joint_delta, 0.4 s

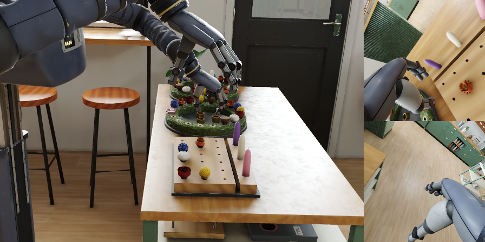R joints 91 66 -71 122 -109 86 -126, 500 -268 411, 0 0 -100, 100 0 0, 96, tips 15 -12 123, 21 106 124, 4 106 125, -13 107 122, -28 104 102. L joints 41 71 -66 127 25 -71 63, 452 325 156, -1 20 -98, -100 -5 0, 47, tips 15 -16 124, 24 -78 125, 7 -78 125, -10 -40 66, -21 -40 59. Torso joints 799. Base. Camera 603 -1109 640, -15 93 -34, 98 18 3

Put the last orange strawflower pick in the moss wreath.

R500500500501500500501500t500500500 L469384448483394398597500t500500500i500500500m500500500r500500500l500500500 B500500500
